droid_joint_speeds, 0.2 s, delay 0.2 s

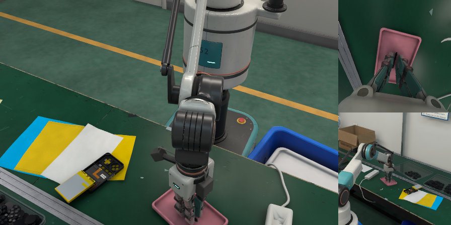R joints -17 73 119 0 90 -54, 830 241 24, 0 0 -100, -94 34 1, 14. Torso joints 87. Camera 1247 404 711, -67 -34 -66, -45 89 -1

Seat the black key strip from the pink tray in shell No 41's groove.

[0.00, 0.02, -0.01, 0.00, 0.00, 0.00, 0.94, 0.000]
